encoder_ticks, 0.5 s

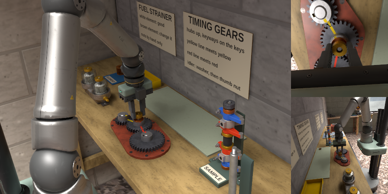R joints -50 24 -14 114 9 43 119, 401 283 63, 0 0 -100, 100 2 0, 28. Torso joints 486. Camera -61 -683 701, 40 78 -47, 87 -49 -8
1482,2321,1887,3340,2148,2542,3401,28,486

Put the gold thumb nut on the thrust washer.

1383,2338,1764,3340,2223,2550,3865,43,486
